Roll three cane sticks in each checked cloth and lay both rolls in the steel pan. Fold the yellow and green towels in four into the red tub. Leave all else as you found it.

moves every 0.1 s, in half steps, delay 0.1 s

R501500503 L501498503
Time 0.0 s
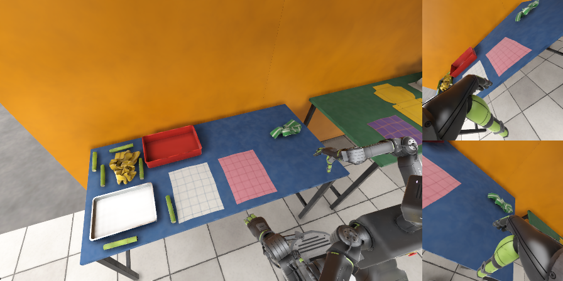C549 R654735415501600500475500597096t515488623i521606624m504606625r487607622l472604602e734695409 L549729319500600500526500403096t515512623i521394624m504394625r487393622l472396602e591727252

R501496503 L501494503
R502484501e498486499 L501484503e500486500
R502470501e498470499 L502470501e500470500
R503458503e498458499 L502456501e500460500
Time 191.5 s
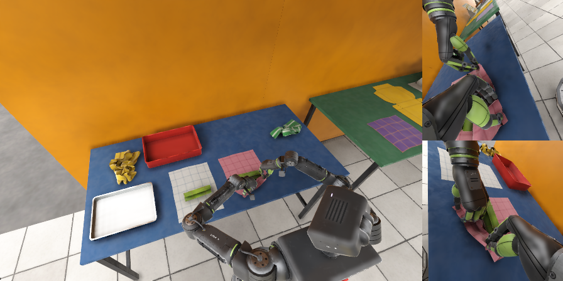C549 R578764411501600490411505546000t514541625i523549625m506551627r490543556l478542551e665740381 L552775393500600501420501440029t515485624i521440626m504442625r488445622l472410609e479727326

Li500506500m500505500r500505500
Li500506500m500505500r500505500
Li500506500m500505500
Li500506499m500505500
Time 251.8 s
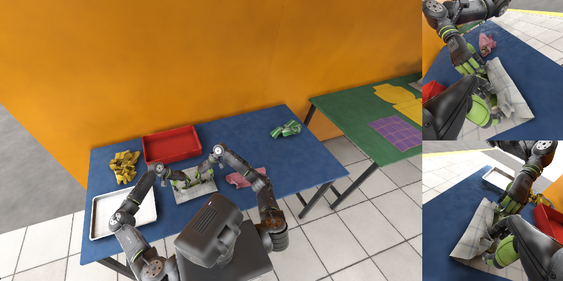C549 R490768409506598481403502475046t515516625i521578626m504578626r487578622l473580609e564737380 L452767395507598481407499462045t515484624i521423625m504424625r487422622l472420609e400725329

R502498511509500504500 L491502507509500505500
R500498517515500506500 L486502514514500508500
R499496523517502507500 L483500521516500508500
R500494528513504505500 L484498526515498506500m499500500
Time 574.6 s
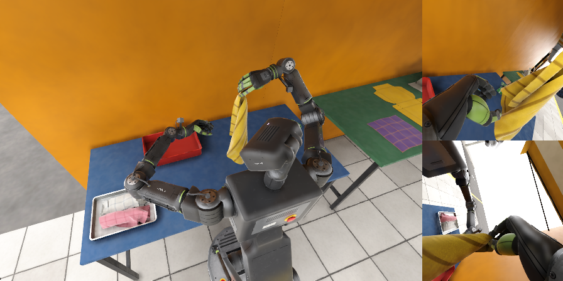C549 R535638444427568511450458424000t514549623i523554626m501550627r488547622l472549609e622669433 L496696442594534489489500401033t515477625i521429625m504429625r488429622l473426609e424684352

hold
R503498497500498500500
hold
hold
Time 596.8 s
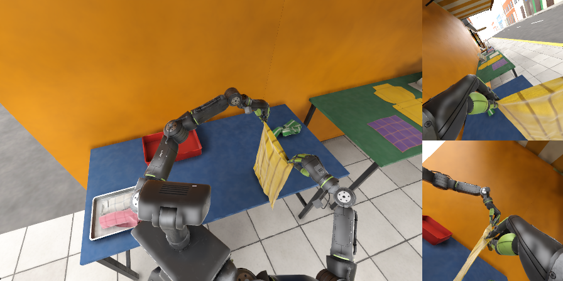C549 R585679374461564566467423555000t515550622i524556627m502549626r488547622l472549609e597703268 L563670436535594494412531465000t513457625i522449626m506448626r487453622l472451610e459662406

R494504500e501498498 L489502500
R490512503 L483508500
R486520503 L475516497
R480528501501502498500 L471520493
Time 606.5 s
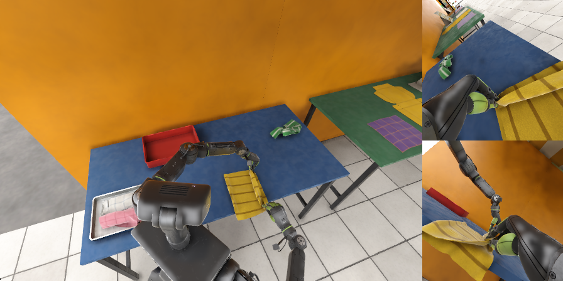C549 R571768364464559572474419553000t515550622i524556627m502549626r488547622l472549609e568747250 L558768428493599489405489469000t513456625i523449626m509446628r487453622l472451610e469700405

R496510499 L494512500
L496504500
R498500499
hold
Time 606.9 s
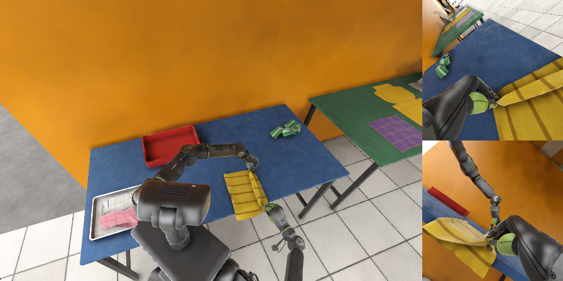C549 R570770363464559572474419553000t515550622i524556627m502549626r488547622l472549609e567748251 L558771428493599489405490469000t513456625i523449626m509446628r487453622l472451610e469702404

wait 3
L496498499
R496496500
L496498500
hold
hold
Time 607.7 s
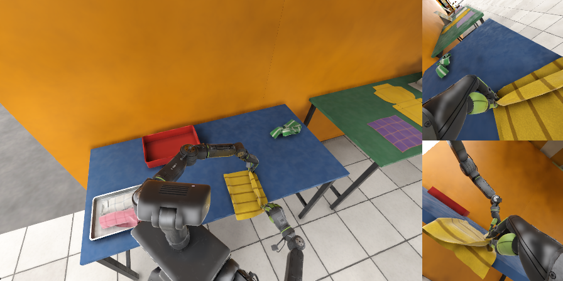C549 R570770364464559572474419553000t515550622i524556627m502549626r488547622l472549609e567748251 L558771429493599489405490469000t513456625i523449626m509446628r487453622l472451610e469702404

hold
R502500501 L500500500
R504502501 L502500501
R506504502 L504502500
R506504500 L504502500
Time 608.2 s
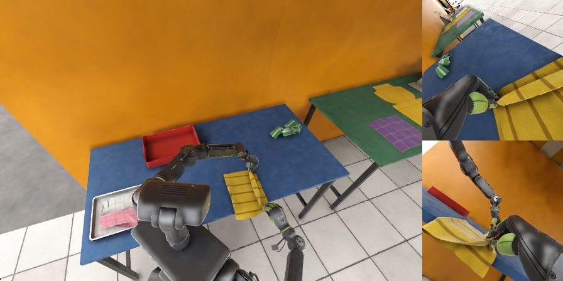C549 R571771364464559572474419553000t515550622i524556627m502549626r488547622l472549609e567748252 L558771429493599489405490469000t513456625i523449626m509446628r487453622l472451610e470702404

R506504500 L504502500
R506502502 L504502500
R502500501 L502502501498500499500
hold
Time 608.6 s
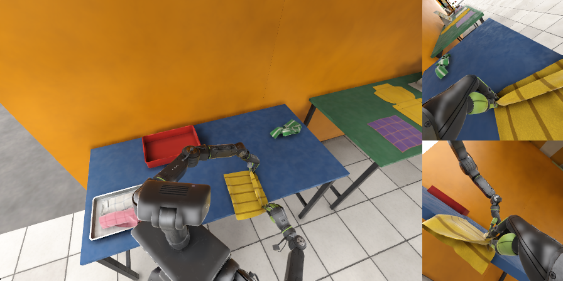C549 R572772364464559572474419553000t515550622i524556627m502549626r488547622l472549609e567748253 L560772429493599489405490469000t513456625i523449626m509446628r487453622l472451610e471703403

L496498499500500500500
hold
hold
R498498499502500501500m503489494 L500496500t507462480
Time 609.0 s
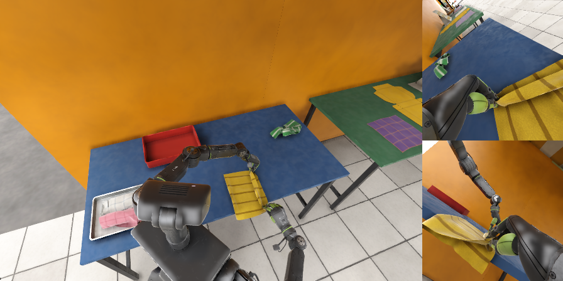C549 R572772364464559572474419553000t515550622i524556627m502549626r488547622l472549609e567748253 L560773429493599488405489469000t513456625i523449626m509446628r487453622l472451610e472703402

Rt503515491i496485493m502495496r499504500l499505501 L502496501t505474488i497513494m496509494r499495500l499495500
Rt500492500i498502498m501510499r499514501l499514501 L504496501t503499497i498496499m496497497r500487500l499488501
R501498498t499477502i498515500m499516500r499523500l500521501 L504496501t502517500i498484500m497487499r500479500l499480501
Rt500470503i499515499m501520499r500521501l501516500 L506494502t503522500i499482500m498487499r500482501l500485500
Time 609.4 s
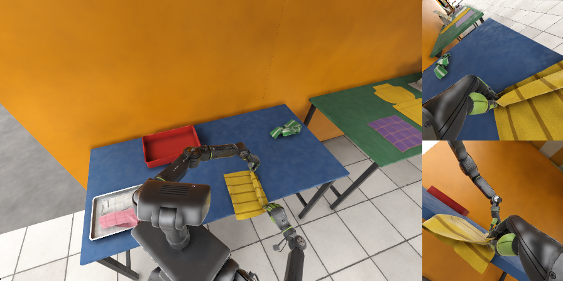C549 R572772364464558573474419552000t514547622i522558626m503555626r487555622l471557610e566749254 L561772429493599488405489469000t512456624i522447626m505444626r487445622l471443610e473703401

Rt500474502i499514499m501515499r501511499 L506494502t503522500i499483499m499487499r500489500l501493499
R498496499t500489500i499505499m500508499r501504499l501506499 L504496500t501509499i500493499m499494499l502495499
R499496497t500499500m500502500r500501499 L503496499t500501500i500499500m500498500
Ri500499500 L502496501502500501500
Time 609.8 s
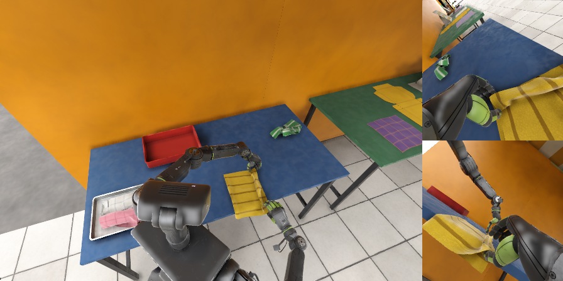C549 R573772364464558573474419552036t515520624i521572625m504572625r488570622l472570610e566749253 L562772430493599488405489469033t515477624i521429625m504431625r487431622l472432610e475703400

Lt500498500i500499500r500503500l500502500
Lt500492499i500502499m500502499r500505500l500505500
Lt501490498i500504499m500503499
Lt500493499i500503500
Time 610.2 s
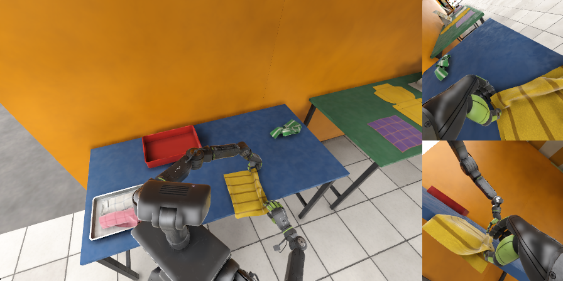C549 R573772364464558573474419552034t515522625i521571625m504571625r487571621l472574609e566749253 L563772430492599489405489469026t515472624i521430625m504431625r487434622l473432610e476703400

Lt500498500m500501500
Lt500502500i500499500r500501500l500501500
R500498494 L500490500501500498500t500502501r500502500
R506500485502500501500 L504482501501500496500l500502500
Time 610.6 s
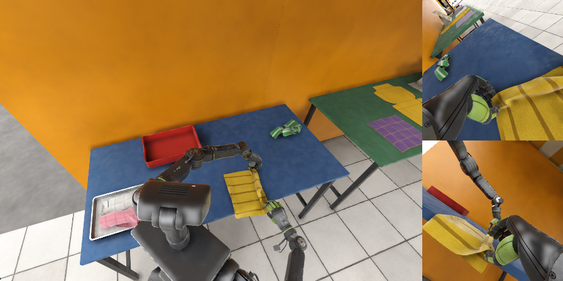C549 R573772364464558573474419552034t515523625i521571625m504571625r487571621l472574609e566749253 L563772430492599489405489469021t515468623i521433625m504433625r487436622l473434610e476703400

R509502476504500501500 L506470500501500492500t500502500
R513504466506500502500 L506460500502500490500t500506501i500499501m500498501r500494500l500494500
R515502463506500502500 L504454501503500486500
R508500473503500503500 L500466500m500498500
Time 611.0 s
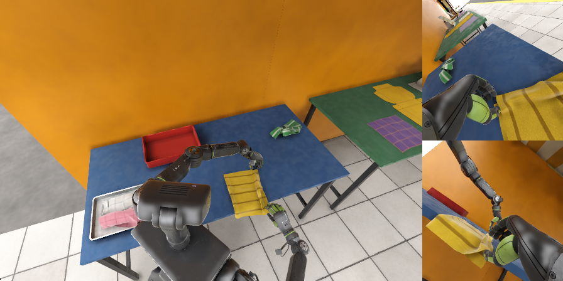C549 R576773358463556575475417550034t515523625i521571625m504571625r487571621l472574609e565749250 L565765431498600490405496469026t515472624i521431625m504432625r487435622l473433610e473700403

L496486499501498496500
hold
hold
hold
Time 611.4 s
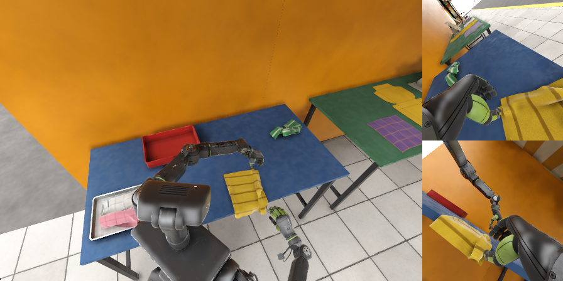C549 R577773356462554575476416549034t515523625i521571625m504571625r487571621l472574609e565749249 L565762431502600492405499468029t515475625i521431626m504431625r487431622l473429610e471700403

hold
hold
hold
R498498499
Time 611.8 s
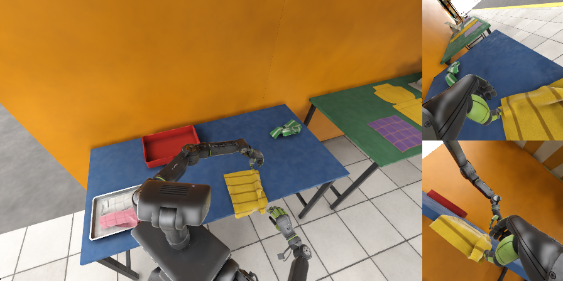C549 R577773356462554575476416549034t515523625i521571625m504571625r487571621l472574609e565749249 L565762431502600491405499468029t515475625i521431626m504431625r487431622l473429610e471700403

hold
hold
hold
hold
